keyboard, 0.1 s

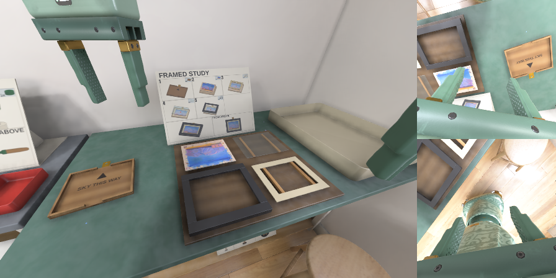R 200 91 75, 0 100 1, 94 0 -34, 74. L -144 73 222, 0 100 1, -98 0 18, 70. Base. Camera 369, 0 58 81, 100 0 0

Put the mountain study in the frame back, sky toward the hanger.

R> a7 f10 w5 e9 x22 L> d4 f9 w13 q8 x40
